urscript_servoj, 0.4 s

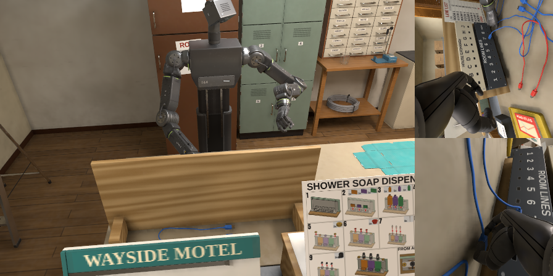R joints 32 15 -47 62 2 -25 -22, 649 -122 12, 62 -38 -69, 52 85 0, 4, tips 15 27 91, 16 50 92, 5 37 54, -8 34 48, -18 34 44. L joints -6 53 0 136 28 -62 -27, 469 306 247, 56 46 -68, -64 77 0, 16, tips 14 -20 91, 14 -60 91, 6 -36 62, -8 -34 55, -18 -33 50. Torso joints 816. Base. Camera 1678 -137 1019, -84 4 -54, 7 100 -4
servoj([0.5563, 0.2674, -0.8164, 1.0748, 0.0292, -0.4408, -0.3868]) # right
rq_move(243) # right
set_thumb([0.015, 0.027, 0.091]) # right
set_index([0.016, 0.050, 0.092]) # right
set_middle([0.005, 0.037, 0.054]) # right
set_ring([-0.008, 0.034, 0.048]) # right
set_little([-0.018, 0.034, 0.044]) # right
servoj([-0.1125, 0.9201, 0.0014, 2.3760, 0.4888, -1.0761, -0.4689]) # left
rq_move(205) # left
set_thumb([0.014, -0.020, 0.091]) # left
set_index([0.014, -0.060, 0.091]) # left
set_middle([0.006, -0.036, 0.062]) # left
set_ring([-0.008, -0.034, 0.055]) # left
set_little([-0.018, -0.033, 0.050]) # left
set_torso([0.816])
set_base([0.000, 0.000, 0.0000])

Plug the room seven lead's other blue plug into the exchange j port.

servoj([0.7070, 0.5880, -1.0001, 1.5055, 0.5177, -0.5729, -0.6105]) # right
rq_move(255) # right
set_thumb([0.016, 0.039, 0.084]) # right
set_index([0.018, 0.038, 0.085]) # right
set_middle([0.005, 0.037, 0.053]) # right
set_ring([-0.008, 0.035, 0.047]) # right
set_little([-0.018, 0.035, 0.043]) # right
servoj([-0.1138, 0.9198, 0.0017, 2.3770, 0.4872, -1.0759, -0.4686]) # left
set_little([-0.018, -0.033, 0.049]) # left
set_base([0.000, 0.000, 0.0002])
